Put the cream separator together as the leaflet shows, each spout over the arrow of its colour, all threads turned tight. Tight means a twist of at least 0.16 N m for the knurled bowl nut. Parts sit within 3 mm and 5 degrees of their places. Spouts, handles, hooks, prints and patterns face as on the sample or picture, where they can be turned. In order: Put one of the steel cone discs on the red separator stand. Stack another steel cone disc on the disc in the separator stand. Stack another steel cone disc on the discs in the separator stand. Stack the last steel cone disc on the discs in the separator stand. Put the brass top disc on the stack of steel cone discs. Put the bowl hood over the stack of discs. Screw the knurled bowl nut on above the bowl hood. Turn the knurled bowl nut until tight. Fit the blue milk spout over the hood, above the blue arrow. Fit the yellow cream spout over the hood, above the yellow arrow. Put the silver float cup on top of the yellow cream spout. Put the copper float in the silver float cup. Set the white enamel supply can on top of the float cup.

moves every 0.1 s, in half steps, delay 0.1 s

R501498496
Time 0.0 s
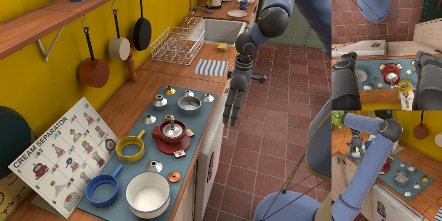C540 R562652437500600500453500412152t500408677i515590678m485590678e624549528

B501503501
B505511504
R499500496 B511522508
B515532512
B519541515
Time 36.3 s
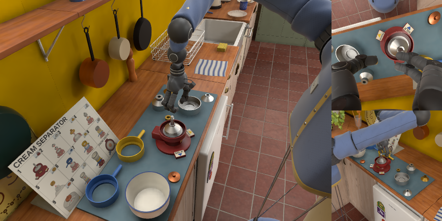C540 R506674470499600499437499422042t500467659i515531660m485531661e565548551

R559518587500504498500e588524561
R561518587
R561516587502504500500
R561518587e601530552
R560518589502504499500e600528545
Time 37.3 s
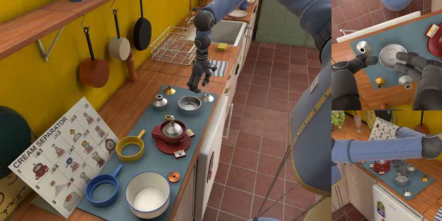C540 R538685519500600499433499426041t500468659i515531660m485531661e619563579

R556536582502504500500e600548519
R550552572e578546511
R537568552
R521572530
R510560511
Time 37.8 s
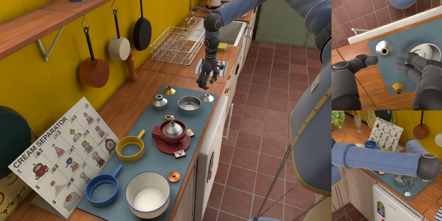C540 R552698539500600499431499427041t500468659i515531660m485531661e642574583

R506540501e503530503
R503518497e504528501
hold
hold
R500494498500500500500
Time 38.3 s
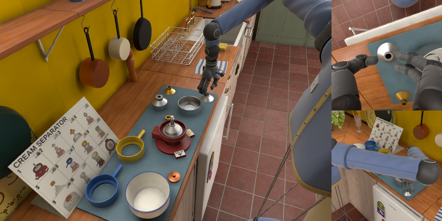C540 R553708541500600500431500427041t500468659i515531660m485531661e642580583

hold
Rt500505500i500496500m500495500
R497508495i500495500
R493520494t500505500i500495500m500495500e489514501
R491524496i500495500m500494500e487520501
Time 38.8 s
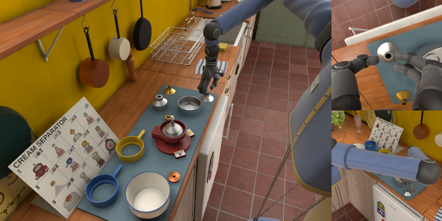C540 R553708541500600500431500427036t500470659i515529660m485529660e641580583

R493524496t500502500i500495500m500495500e488522499
R499518496t500503500i500495500m500494500
R501508496t500503500i500495500m500494500
Rt500504499i500495500m500494499
R501500496t500504499i500495500m500494499
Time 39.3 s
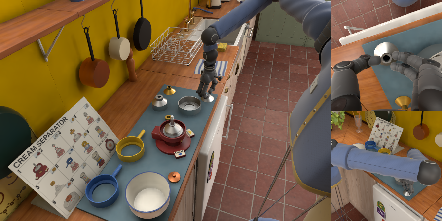C540 R551714541500600500431500427022t500476659i515520660m485519661e639584583

Rt500504500i500495500m500495500
Rt500499500i500495500m500499500
Rt500502498i500499499m500499499
Rt500505497i500497498m500497498
Rt500506497m500496498
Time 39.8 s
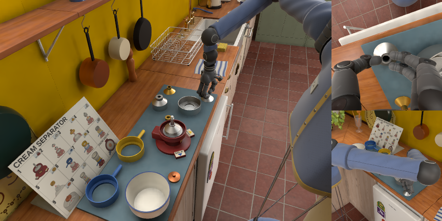C540 R551715541500600500431500427017t500477659i515515661m485516660e638584583

Ri500497498
Rt500507497i500495498m500495498
hold
R502494499m500494498
R502486499i500495497
R501474496502500500500t500507496m500494497
R498452493
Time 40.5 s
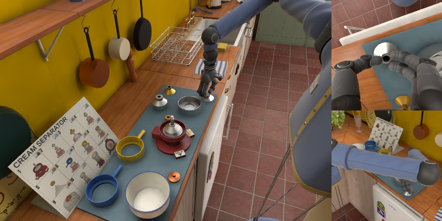C540 R551713541500600500431500427016t500477659i515516660m485516661e639584583

R495434486t500508496
R484420473i500494497m500493497
R476414457t500509496e468466494
R461422439e440460491
R453436424e424460490
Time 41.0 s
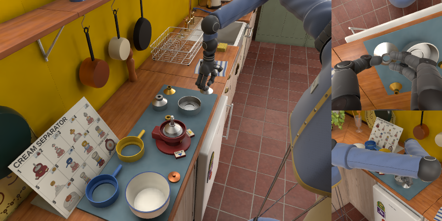C540 R547695535499600501431500427016t500478659i515516660m485516661e638578583

R449452415m500493496
R448460411
R446462410e405470477
R447462413e405450468
R446460410e405438460
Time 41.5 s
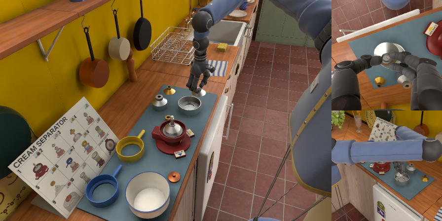C540 R533683512500600501431501427016t500478660i515516660m485516661e613568578

R446462410e408448457
R446462410e414464458
R448462411e418474457
R447462413e422476456
R448462411e422468448
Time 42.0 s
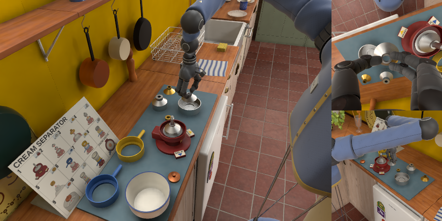C540 R518673489500600501431501427016t500478660i515516660m485516661e586554566

R448462411e424442434
R446462410e428440431
R446462410e433460436
R449472413e434482441
R457500425e440504452
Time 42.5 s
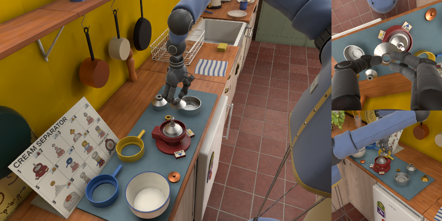C540 R503664466501600501431501427016t500478660i515516660m485516661e564541547

R467530442e447524464
R483540469e465532483
R495532488e484526498
R503518495e495520505
Re501510506
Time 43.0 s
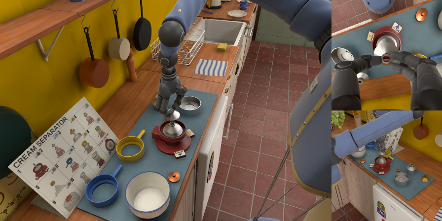C540 R497671456501600501431501427016t500478660i515516660m485516661e552544538

R501498496
R501498496
R501500496
R503510497
R503522497
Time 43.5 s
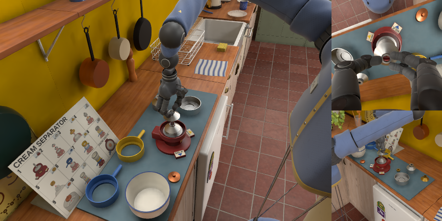C540 R497672456500600501431501427016t500478660i515516660m485516661e551545538

R503528497
R503530497
R502530499e495520503
R502532499e494518501
R503536497
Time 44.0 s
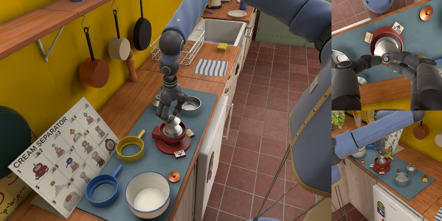C540 R497681456500600501431501427016t500478660i515516660m485516661e549550538

R501540496
R500534498
R500522498
R503508497
R503500497
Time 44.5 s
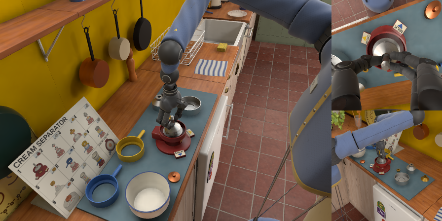C540 R497689456501600501431501427016t500478660i515516660m485516660e547556537

hold
Rt500509495m500494498
Rt500507496i500495498m500496499
R500502498t500502499i500498500m500498500
Rt500499500i500501500m500501500
Rt500498500i500502500m500502500
R503496497t500496500i500504499m500504499
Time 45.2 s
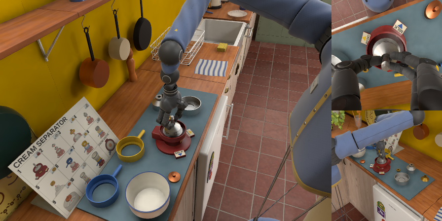C540 R497689456500600501431501427016t500477659i515516661m485516661e546556537

R503484497t500495500i500505500m500505500
R501468496498500501500t500489501i500513500m500513500
R500448498t500493500m500512500e520470509
R501434502
R503432523t500500499
